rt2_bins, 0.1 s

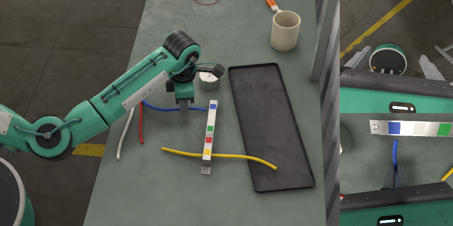R 682 -581 30, 0 0 -100, -55 -84 0, 7. L 633 -16 188, 0 0 -100, 0 -100 0, 110. Camera 121 -1349 1107, 36 54 -76, 80 -60 -4

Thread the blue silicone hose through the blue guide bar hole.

0 128 128 128 128 128 128 255 128 128 128 128 128 128 0
